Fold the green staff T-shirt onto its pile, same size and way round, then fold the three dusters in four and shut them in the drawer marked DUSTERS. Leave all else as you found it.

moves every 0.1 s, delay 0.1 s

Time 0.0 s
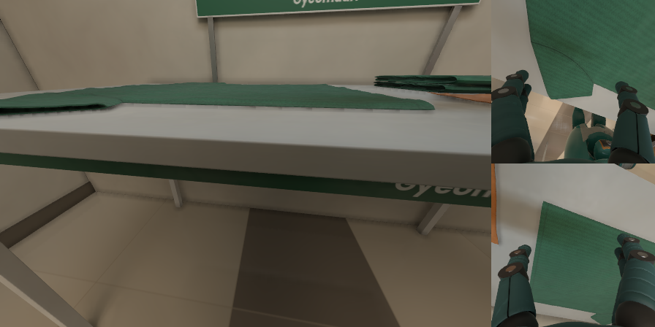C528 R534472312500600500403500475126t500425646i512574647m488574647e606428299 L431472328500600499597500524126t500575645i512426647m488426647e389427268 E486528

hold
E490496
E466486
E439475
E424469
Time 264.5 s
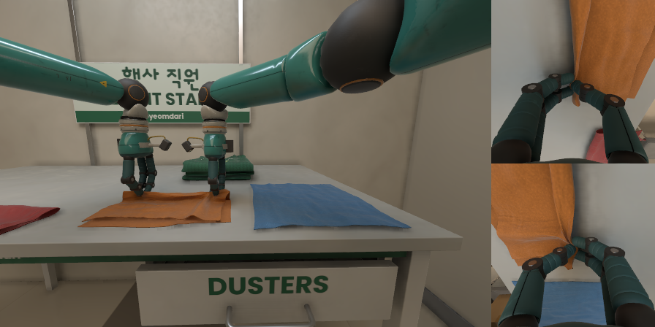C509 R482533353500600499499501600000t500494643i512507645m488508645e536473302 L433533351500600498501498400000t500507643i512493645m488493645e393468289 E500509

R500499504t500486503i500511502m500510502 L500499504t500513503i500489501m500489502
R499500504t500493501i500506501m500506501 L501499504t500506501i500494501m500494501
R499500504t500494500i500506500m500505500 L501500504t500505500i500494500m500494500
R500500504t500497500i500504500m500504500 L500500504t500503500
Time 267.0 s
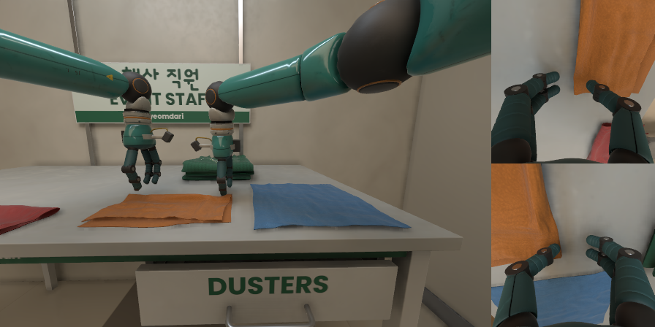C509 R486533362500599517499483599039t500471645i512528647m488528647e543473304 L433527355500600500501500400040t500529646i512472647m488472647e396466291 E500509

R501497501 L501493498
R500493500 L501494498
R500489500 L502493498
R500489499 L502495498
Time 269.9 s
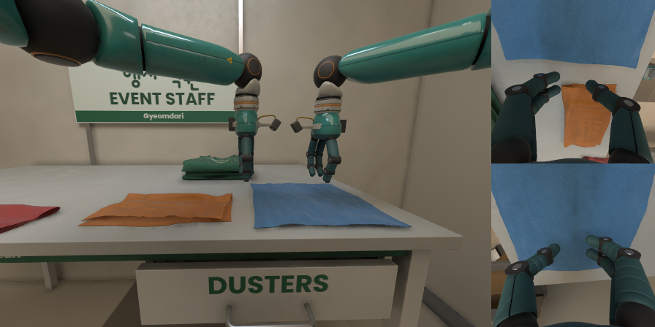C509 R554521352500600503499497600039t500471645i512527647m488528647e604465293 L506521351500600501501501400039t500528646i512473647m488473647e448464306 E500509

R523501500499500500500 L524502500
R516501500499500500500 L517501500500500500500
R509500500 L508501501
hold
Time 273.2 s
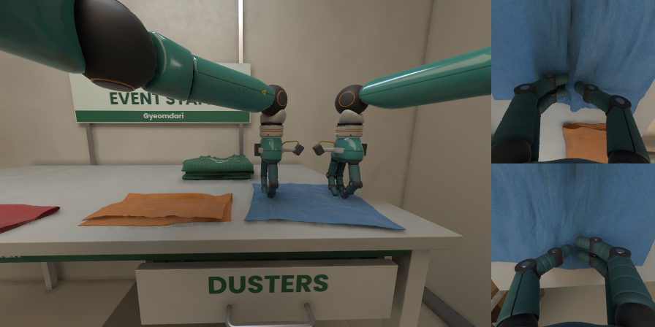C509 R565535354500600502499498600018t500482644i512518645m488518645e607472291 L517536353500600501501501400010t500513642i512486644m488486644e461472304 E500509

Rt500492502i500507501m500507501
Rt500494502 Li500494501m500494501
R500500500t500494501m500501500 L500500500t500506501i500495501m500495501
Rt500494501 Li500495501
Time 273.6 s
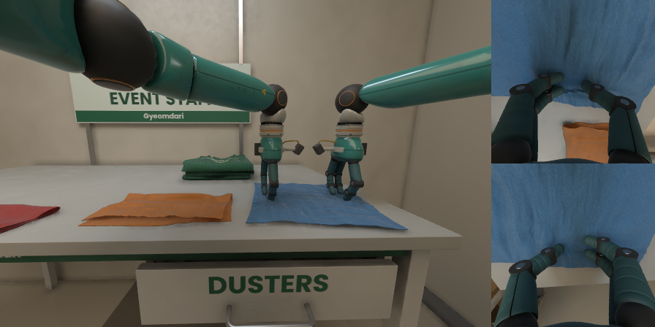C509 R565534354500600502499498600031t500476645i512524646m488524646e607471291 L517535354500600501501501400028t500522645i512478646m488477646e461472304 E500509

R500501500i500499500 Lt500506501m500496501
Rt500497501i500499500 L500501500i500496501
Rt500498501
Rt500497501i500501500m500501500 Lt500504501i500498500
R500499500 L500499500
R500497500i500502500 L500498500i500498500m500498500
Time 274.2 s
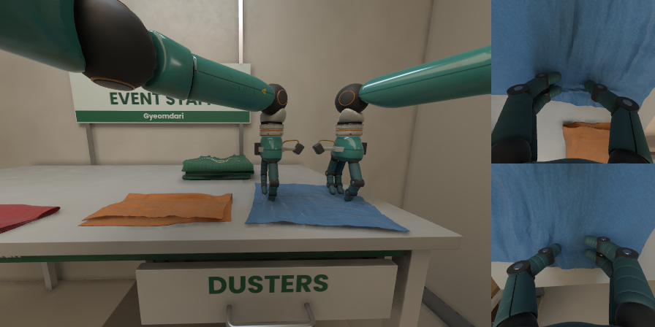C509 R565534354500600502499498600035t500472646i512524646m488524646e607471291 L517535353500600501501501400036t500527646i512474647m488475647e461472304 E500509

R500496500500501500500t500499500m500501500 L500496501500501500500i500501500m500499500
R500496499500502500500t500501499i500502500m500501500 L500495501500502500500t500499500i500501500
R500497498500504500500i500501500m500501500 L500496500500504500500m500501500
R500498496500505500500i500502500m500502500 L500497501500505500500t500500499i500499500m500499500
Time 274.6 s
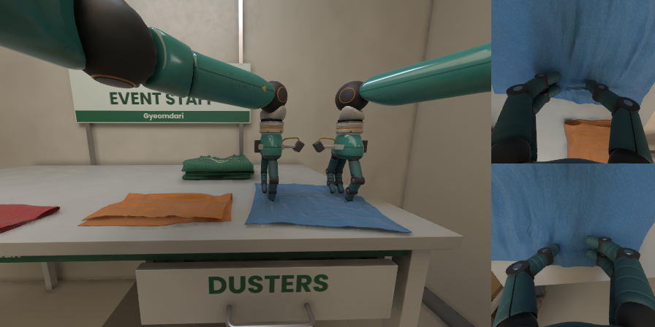C509 R565533353500600501502499600037t500472646i512526647m488525646e607471291 L517533354500600500498500400037t500528646i512474647m488474647e461471304 E500509

R500499493500506500500i500501500 L500498502500505500500
R500500491500505500500t500499500i500501500 L501499502500505500500i500498500
R500500492500504500500 L501500501500505500500
R500500493500503500500
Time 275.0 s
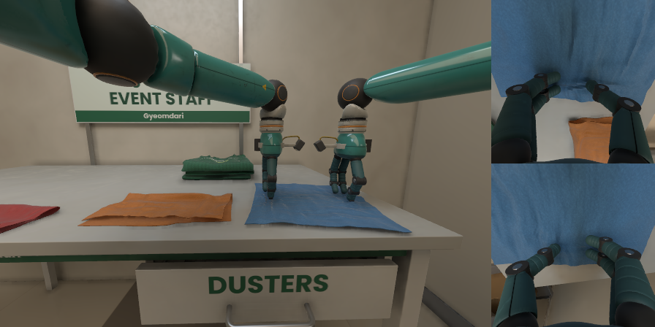C509 R565532350500600502509498600038t500471645i512527647m488527647e609470289 L517533354500600500490500400039t500528645i512473647m488473647e462471304 E500509

R501501496500502500500 L500500501501501500500
hold
R500500500
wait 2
R500502500 L500502500
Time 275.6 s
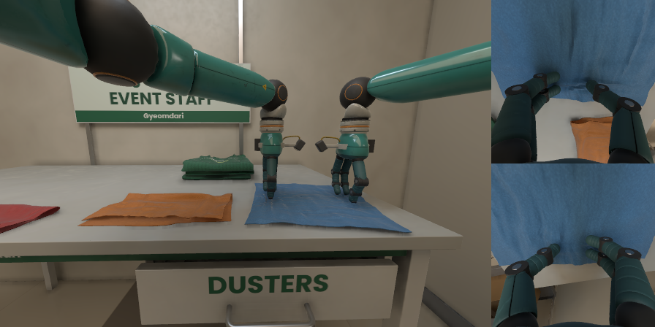C509 R565532349500600502511498599039t500471645i512527647m488527647e610470288 L517533355500600501489501401039t500528645i512472647m488473647e462470304 E500509

R500503500 L500504500
R500504499 L500506500
R500504499 L500506500
R500504499 L500505500
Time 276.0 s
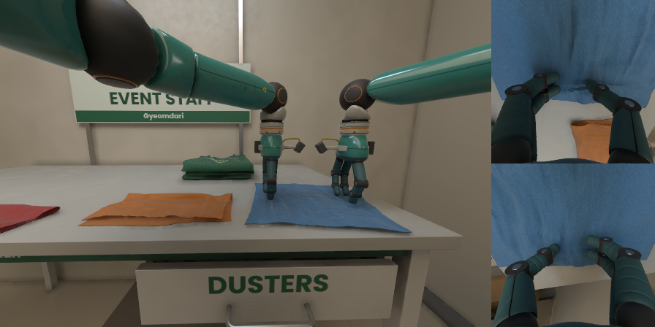C509 R565534349500600502511498599039t500471645i512527647m488527647e610471288 L517535355500600501489501401039t500528645i512472647m488473647e462472304 E500509

R500504500 L500504501
hold
Lm500499500
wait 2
Rt500504500i500495500m500495500 Lt500496500i500505500m500505500
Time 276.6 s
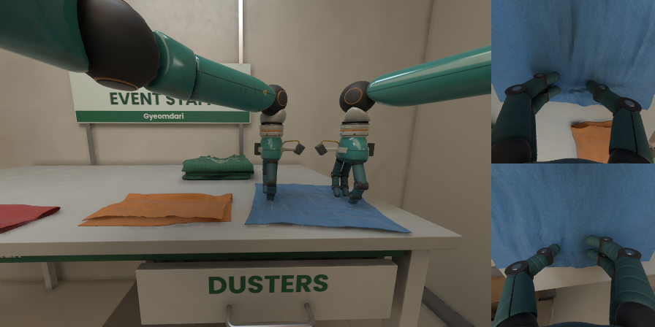C509 R565535349500600501511499599038t500471645i512527647m488527647e610471288 L517535355500600501489501401039t500529645i512473647m488473647e462472304 E500509

hold
Rt500504500i500495500m500495500 Lt500496500i500505500m500505500
Rt500504500i500495500m500495500 Lt500496500i500505500m500505500
Rt500504500i500495500m500495500 Lt500496500i500505500m500505500
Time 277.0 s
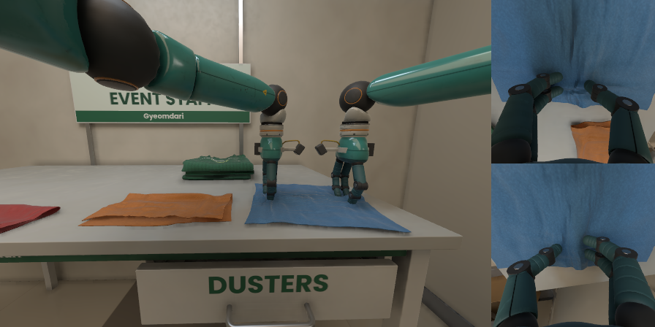C509 R565534349500600501511499599029t500475645i512522647m488522646e610471288 L517535355500600501489501401030t500524645i512478647m488478647e463472304 E500509

Rt500504500i500495500m500495500 Lt500496500i500505500m500505500
Rt500504500i500495500m500495500 Lt500496500i500505500m500505500
Rt500504500i500495500m500495500 Lt500496500i500505500m500505500
Ri500495500m500495500 Lt500496500i500505500m500505500
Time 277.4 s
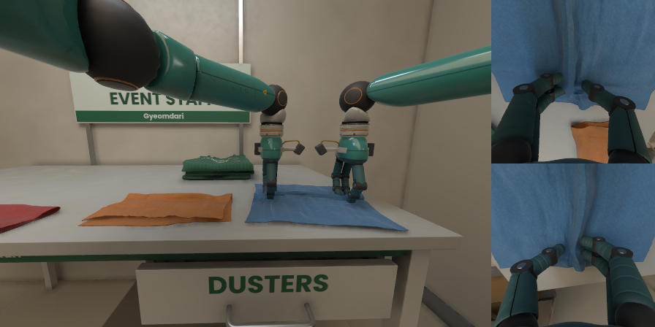C509 R565534349500600502511498599017t500481645i512515647m488515646e610471288 L517535355500600501489501401018t500519645i512484647m488485646e463472304 E500509

Rt500503501i500495500m500495500 Lt500496500i500505500m500505500
Rt500503501i500495500m500495500 Lt500496500i500505500m500505500
Rt500504500i500495500m500495500 Lt500496500i500505500m500505500
Rt500505500i500495500m500495500 Lt500496500i500505500m500505500
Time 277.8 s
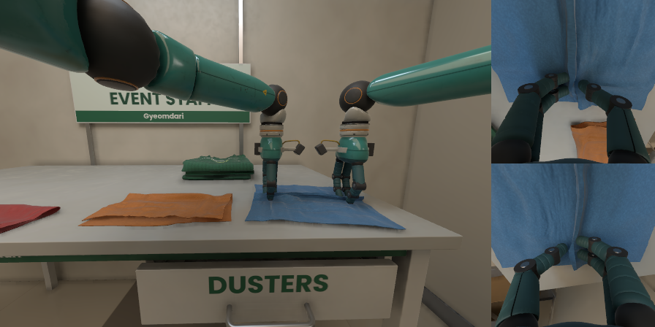C509 R565534349500600502511498599009t500484645i512510647m488510647e610471288 L517535355500600502489501401009t500515645i512489646m488490646e462472304 E500509

Ri500495500m500495500 Lt500496500i500505500m500504500
Rt500504500i500495500m500495500 Lt500496500i500505500m500504500
Rt500504500i500495500m500495500 Lt500496500i500505500m500504500
Rt500504500i500494500m500494500 Lt500496500i500505500m500504500
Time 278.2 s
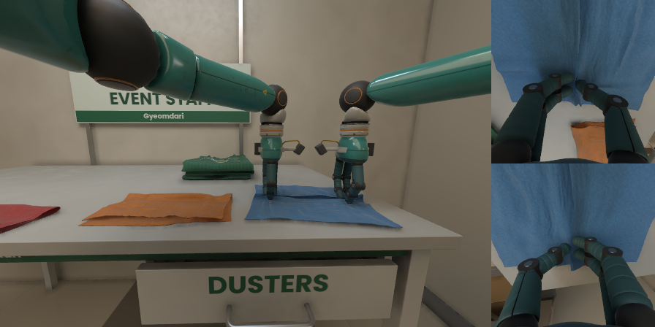C509 R565534349500600502511498599000t500488645i512505647m488506647e610471288 L517535355500600502489502401000t500511645i512494647m488494647e462472304 E500509

Rt500505500i500494499m500494499 L500503500t500496500i500505500m500505500
Rt500505498i500495498m500495498 Lt500499500i500506500m500506500
Rt500516493i500487494m500487494 Lt500490495i500509496m500508496
Rt500524487i500480489m500480489 Lt500479489i500516491m500516491
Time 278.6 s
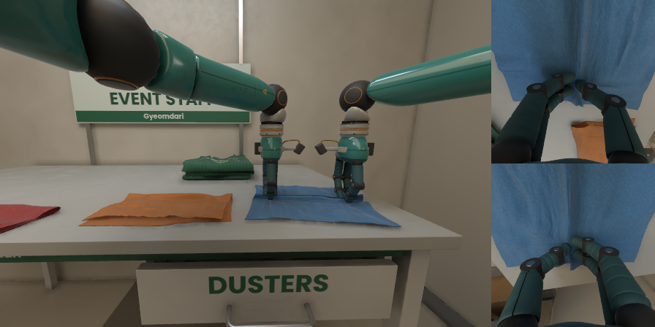C509 R565534349500600502511498599000t500490645i512504647m488504647e610471288 L517535355500600502489502401000t500512646i512496648m488496648e463472304 E500509

Rt500526485i500478488m500478488 Lt500472484i500522487m500521487
L499503500499500500500i500521488m500520489
L499503500
hold
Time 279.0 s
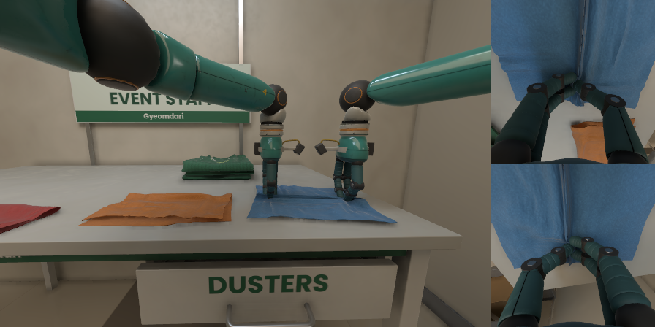C509 R565534349500600502511498599000t500492644i512503647m488502647e610471288 L517535355500600501489501401000t500509645i512497647m488497646e463472304 E500509

hold
hold
hold
L500504500
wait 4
R501504499
hold
R501504500
hold
hold
R501503500 L500502500500501500500
R501501500 L500500500
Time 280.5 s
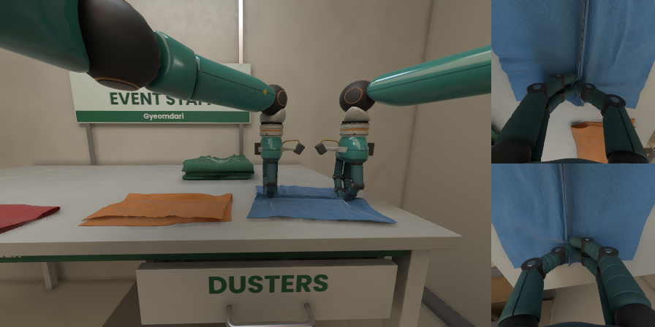C509 R565534349500600502511498599000t500492644i512503647m488502647e610471288 L517535355500600501489501401000t500508645i512497647m488497646e463472304 E500509

R501497500500501499500 L499497500
R501494499 L499493500501501500500
R500491500 L500490500
R500490500501500500500 L500490499501500500500
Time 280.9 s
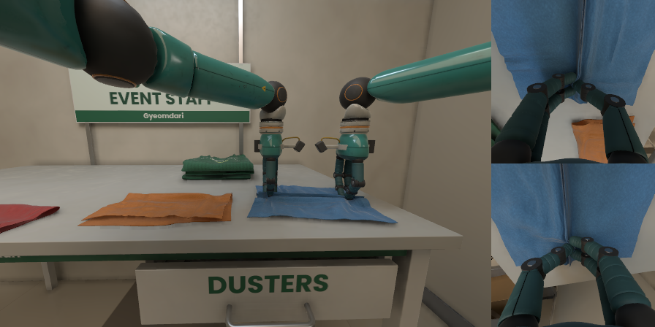C509 R565532348501600502512498599000t500492644i512503647m488502646e610470288 L517532355501600502487502401000t500508645i512497647m488498646e461470304 E500509

R500490500 L499491499
R500491499501500500500 L499491499501500500500
R501491499502500500500 L500490498502499500500
R501491499502499500500 L500491497502499500500
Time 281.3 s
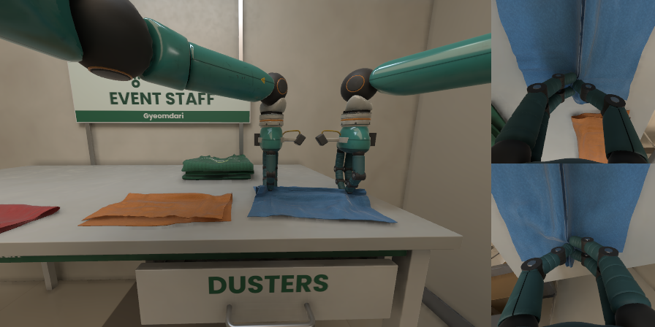C509 R565528348500600504512496599000t500492644i512503647m488502646e611468287 L517528354500600504488504401000t500508645i512497647m488498646e459468304 E500509

R500493499 L500493498
R500496499 L500496499
R500498500 L500498499
hold
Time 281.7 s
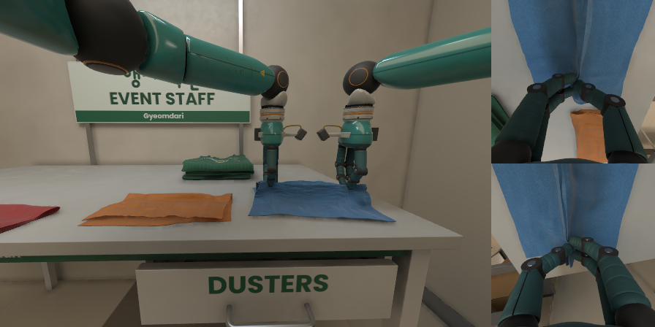C509 R565525348500600505511495599000t500492644i512502647m488502646e612467287 L517526353500600505489505401000t500508645i512497647m488498646e458467304 E500509

R500500500
hold
L500500500501500500500
R500498500501500500500 L500498500
R500495500501499500500 L500495500501499500500
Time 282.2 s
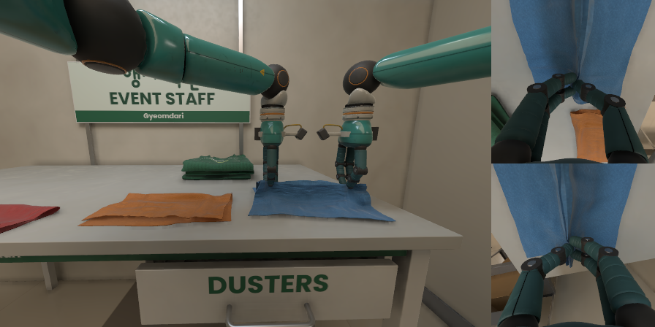C509 R565525348500600506511494599000t500492644i512502647m488502646e612467287 L517526353500600506489506401000t500508645i512497647m488498646e458466305 E500509

R500492501502499500500 L500492499501499499500
R500490501502499500500 L500490498502499499500
R500487500503498499500 L499487498503498500500
R501485500503498499500e503489496 L500485498503498500500
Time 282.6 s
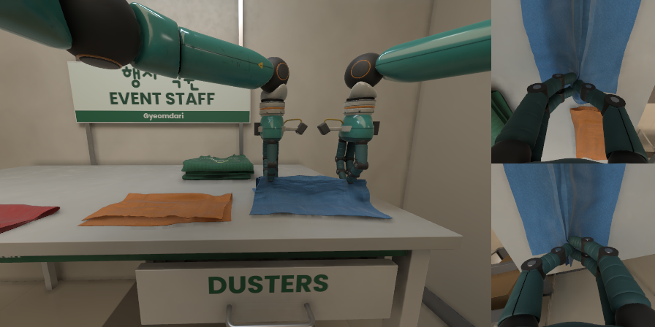C509 R565521348501600509509491599000t500492644i512502647m488502646e613465286 L517521353501600509491509401000t500508645i512497647m488498646e455464305 E500509

R501483500503498500500 L500483497503498500500
R500481500504498500500 L500482496504498500500
R500479499504497500500 L499479494504497500500
R500475499505497500500 L499475494505497500500
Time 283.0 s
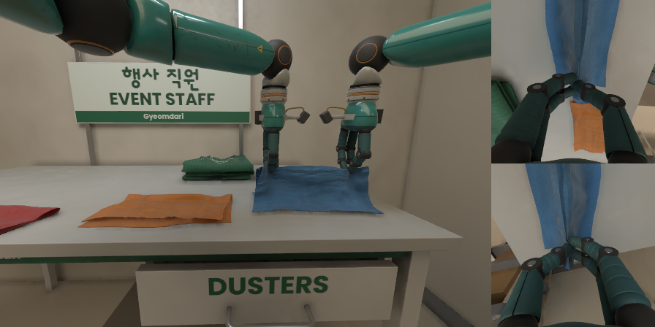C509 R565513348501599514505486599000t500492644i512502647m488502646e614461284 L517514351501599514494514401000t500508645i512497647m488498646e453459305 E500509

R500475498505497500500 L499474493505497500500
R501477497505497499500 L500476492505497500500
R500482495504498499500 L500483490504497500500
R500489492504498500500 L500489487503498500500
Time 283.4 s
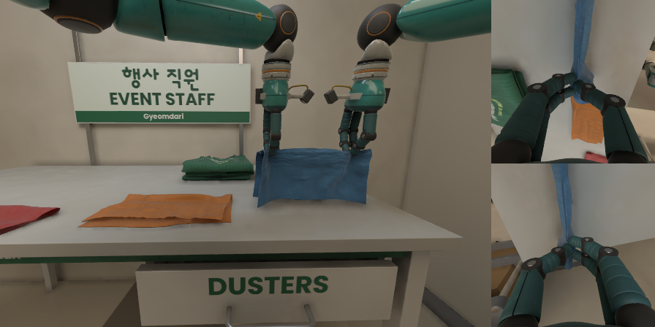C509 R565503347501598522501478598000t500492644i512502647m488502646e616458281 L517504348500598522499522402000t500508645i512497647m488498646e449453304 E500509

R501493487 L500494483503499500500
R501496481502499500500 L501496478502499500500
R501497476502499500500 L500497475502499500500
R500498473502499500500 L500497473502499500500
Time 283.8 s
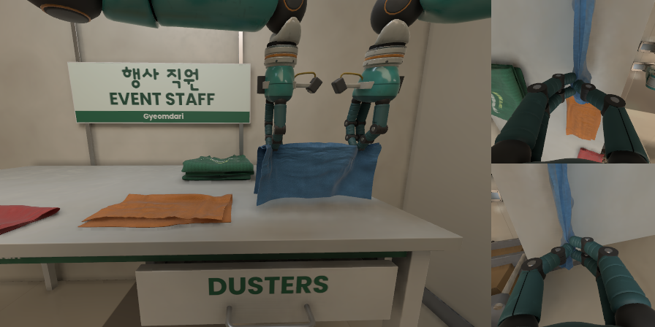C509 R565501339500597526499474597000t500492644i512502647m488502646e621456276 L517502339500597526500526403000t500508645i512497647m488498646e446451304 E500509

R500498473502500500500 L500498473
R500499474501500500500 L500499474501500500500
R500500475501499500500 L500500475501500500500
R501501476 L500501476501500500500
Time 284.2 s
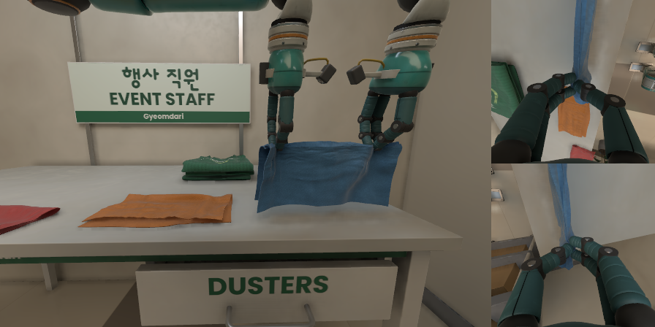C509 R565500328500596528499472596000t500492644i512502647m488502646e626454269 L517501328500596528501528404000t500508645i512497646m488498646e443449303 E500509

R501501476501500500500 L501501476501500500500
R500502476 L501502476
R500502476501500500500 L500502475501500500500
R500502477 L500502476
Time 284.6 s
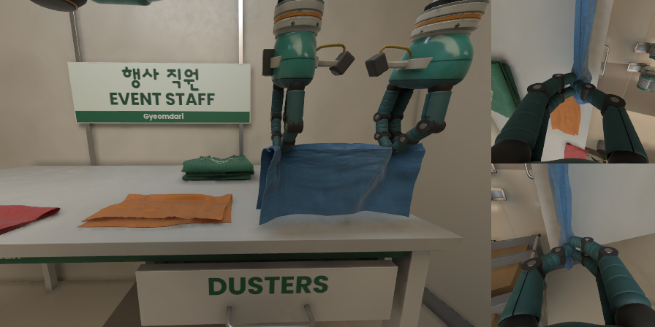C509 R566501318500595530498470595000t500492645i512502647m488502646e630453262 L517502317500595530501530405000t500508645i512497646m488498646e443448303 E500509

R500502478501500501500 L500502478
R501503480 L500503480500500500500
R501504483 L500504483
R500504486 L500505486
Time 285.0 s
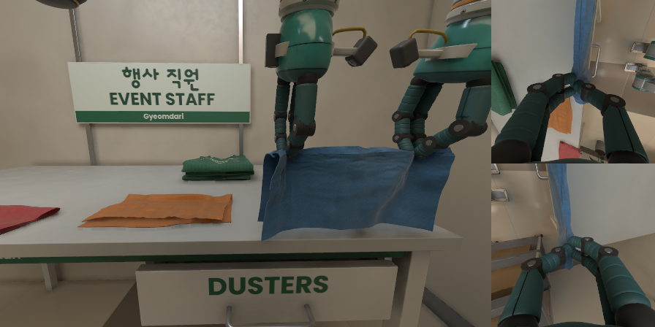C509 R566502309499595531499469595000t500492645i512502647m488502646e632451256 L517503308500595531501531405000t500508645i512497646m488498646e444447303 E500509

R500505488 L500506488
R500506490 L500506490
R500505492 L500504492
R500503495 L500503494
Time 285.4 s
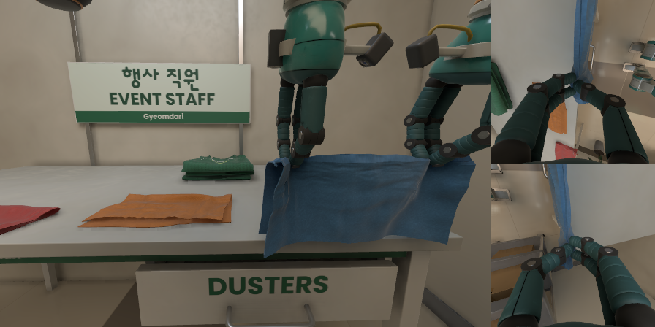C509 R566505304499595531499469595000t500492645i512502647m488502646e633451253 L517505304500595531501531405000t500508645i512497646m488498646e445448303 E500509

R500501497 L500502497
hold
hold
hold
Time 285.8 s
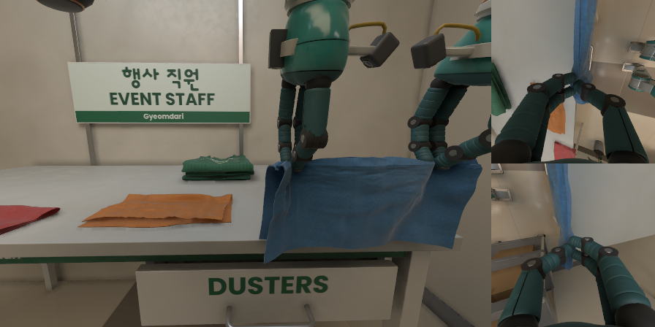C509 R566505304499595531499469595000t500492645i512502647m488502646e633451253 L517506303500595530501530405000t500508645i512497646m488498646e445448303 E500509

hold
L500500500501500500500
hold
hold
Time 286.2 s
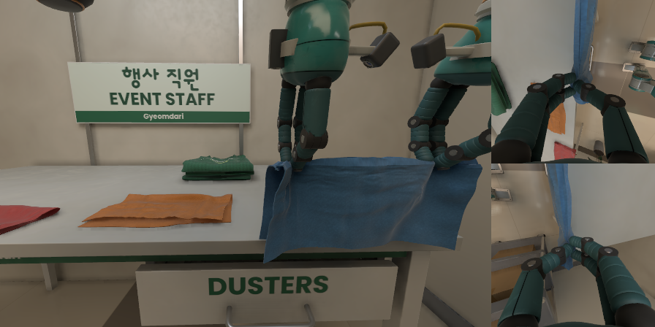C509 R566505304499595531499469595000t500492645i512502647m488502646e633451253 L517506303500595531501531405000t500508645i512497646m488498646e445448303 E500509

hold
hold
hold
hold
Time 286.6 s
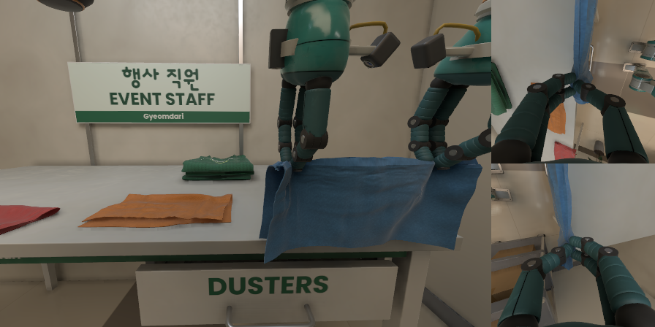C509 R566505304499595531499469595000t500492645i512502647m488502646e633451253 L517506303500595531501531405000t500508645i512497646m488498646e445448303 E500509

hold
R500501497499500500500 L500500497498500500500
R500501494497500500500 L500500494496500500500
R500500492494500499500 L500501492494500500500
R500500491492500500500 L500501491493500500500
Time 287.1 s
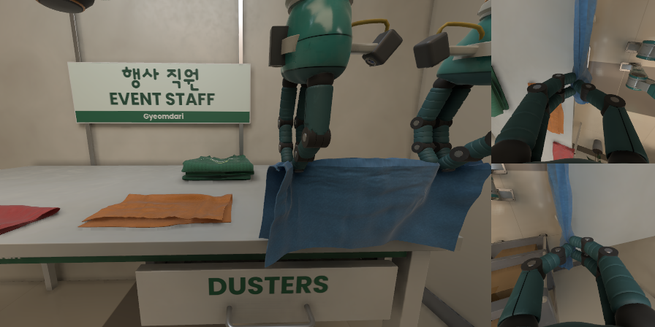C509 R566505301500596527499473596000t500492645i512502647m488502646e633451253 L517506301500597526501526403000t500508645i512497646m488498646e445449303 E500509

R500503491491500500500e498498503 L500503491492500500500
R501506493491500500500 L500505493491500500500
R500510496493500500500 L500510496492500500500
R500514499495500500500 L500513500495500500500
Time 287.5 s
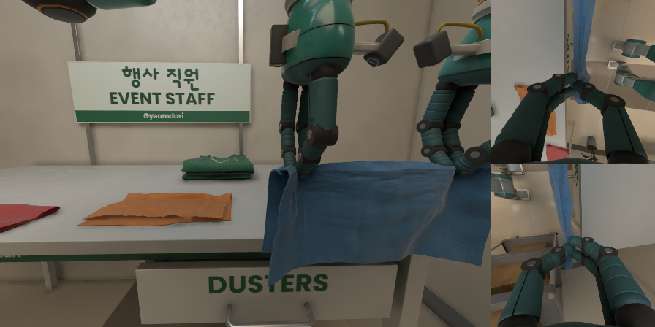C509 R566507298499599515499485599000t500492644i512502647m488502646e632450255 L517507298500599514501514401000t500508645i512497647m488498646e444452304 E500509

R500512506 L500512507e498505501
R500507514 L500507514
R500504519 L500503518
R500503520 L500503520
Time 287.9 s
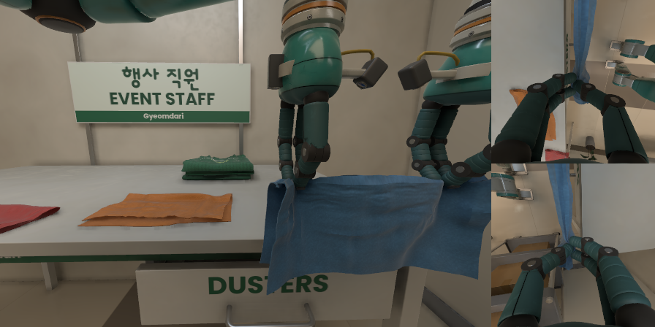C509 R566511303499599512499488599000t500492644i512502647m488502646e631453259 L517511302500599512501512401000t500508645i512497647m488498646e444454305 E500509

R500502520 L499502520499500500500
R500501519499500499500 L499502519
R500501518 L500501518
R500501518 L500501518500500500500
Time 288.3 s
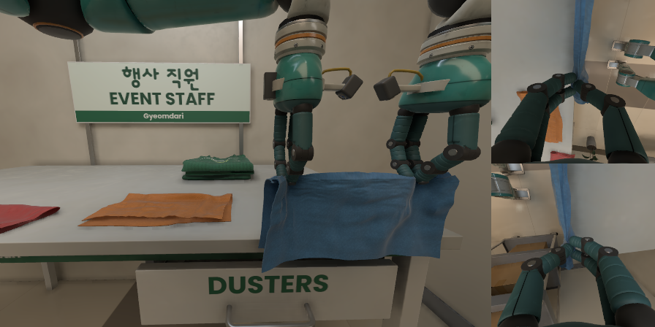C509 R566512311500599511499489599000t500492644i512502647m488502646e629455265 L517512311500599511501511401000t500508645i512497647m488498646e443456305 E500509

R500502517500500500500 L500502518
R500502517 L500503518499500500500
R500503518499500500500 L500503518
R500504518 L499504517
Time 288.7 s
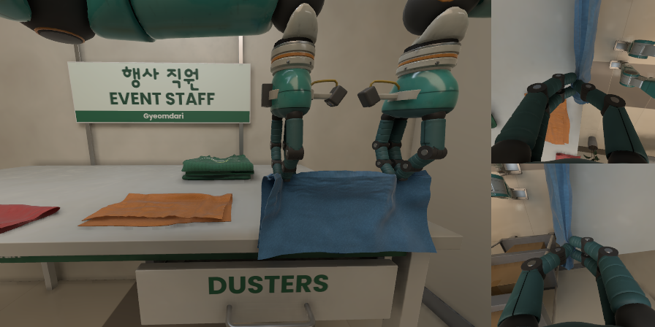C509 R566513319500599510499490599000t500492644i512502647m488502646e626457269 L517513319500600510501510400000t500508645i512497647m488498646e443457305 E500509

R500505516 L499505516
R500505514500500500500 L500505514499500500500
R500504511 L500504512
R500504509 L500503510
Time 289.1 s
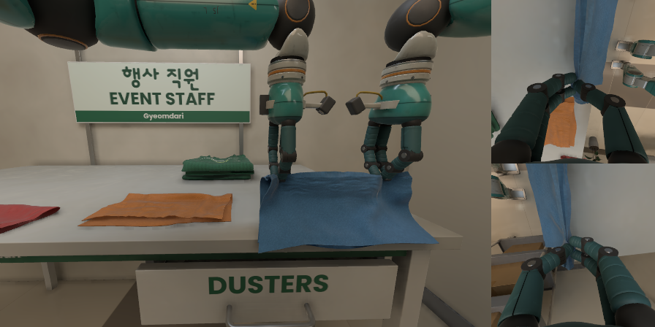C509 R566515325500600509499491600000t500492644i512502647m488502646e624459273 L517515325500600509501509400000t500508645i512497647m488498646e444459305 E500509

R500503507500500500500 L500502507
R500502505 L500502505
R500501503
hold
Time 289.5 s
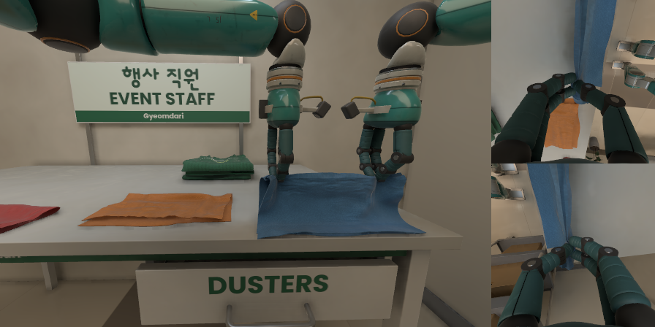C509 R565516328500600509499491600000t500492644i512502647m488502646e623460274 L517516327500600509501509400000t500508645i512497647m488498646e445459305 E500509

hold
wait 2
R500502502499500500500 L500502503
R500504505 L500504505499500500500
R500507509499500500500 L500507508
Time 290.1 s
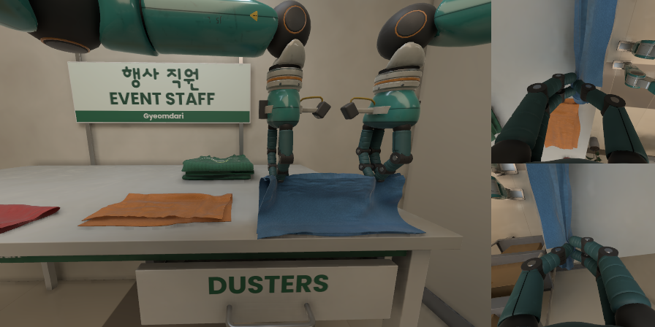C509 R565516328500600509499491600000t500492644i512502647m488502646e622461275 L517517328500600509501509400000t500508645i512497647m488498646e445460305 E500509

R500508512499500500500 L499509512499500500500
R500510513499500500500e494504508 L499511514499500500500
R500512515499500500500e492502509 L500512515498500500500
R500513515498500500500e492504509 L500513515498500500500
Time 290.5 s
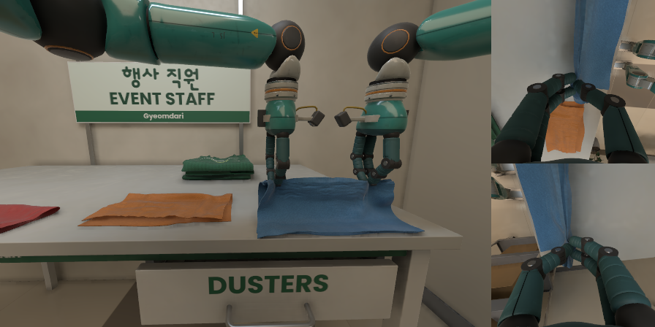C509 R565520333500600507499493600000t500492644i512502647m488502646e620462279 L517521333500600507501507400000t500508645i512497647m488498646e447463306 E500509

R500513515498500500500e491507510 L500512515498500500500
R500515514498500500500 L499516514498500500500
R500513515498500500500 L500513515498500500500
R500513515497500500500 L500513515497500500500
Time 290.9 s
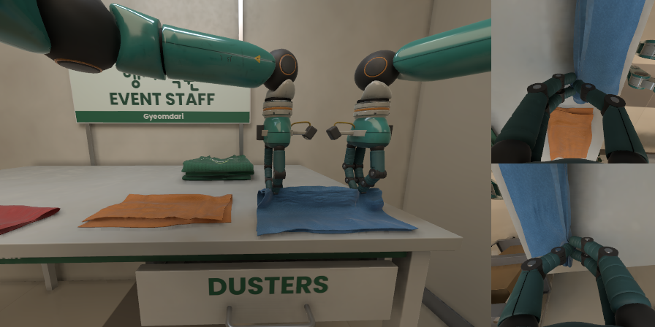C509 R565526340500600504499496600000t500492644i512502647m488502646e616466283 L517527339500600503501503400000t500508645i512497647m488498646e450467305 E500509

R500513515497500500500 L500513514497500500500
R500511514497500500500 L499511514497500500500
R500509512497500499500 L500509513498500500500
R500506510 L500506511498500500500
